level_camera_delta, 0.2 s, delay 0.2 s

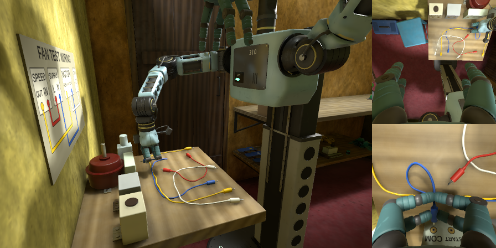R -138 350 708, 6 100 2, 36 0 -93, 0, tips 19 -5 108, 19 6 108, -19 11 108, -19 -10 108. L 80 -48 469, 0 100 0, -33 0 94, 112, tips 19 66 131, 19 -66 131, -19 -66 131, -19 66 131. Base. Camera 376, -1 27 96, 100 2 0

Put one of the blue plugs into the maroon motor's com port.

R488507496500502501500t500511491i500484485m500482484r500518484 L500500500 B500500500
